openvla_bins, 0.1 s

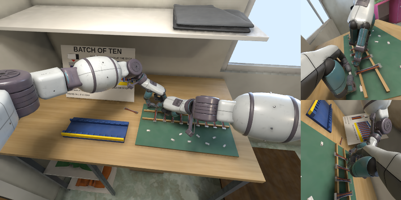R 110 61 742, 10 34 94, -81 -52 27, 0, tips 45 96 117, 40 136 149, 7 49 80. L 36 35 813, 6 80 59, -100 4 4, 4, tips 24 -40 133, 27 -72 135, 9 -56 79. Base. Head 0 46. Camera 630, 0 -70 -72

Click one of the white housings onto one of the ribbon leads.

128 133 132 128 128 128 0 128 128 128 128 128 128 128 128 128 128 129 128 124 129 130 0 128 128 128 128 128 128 128 128 128 128 128 128 128 128
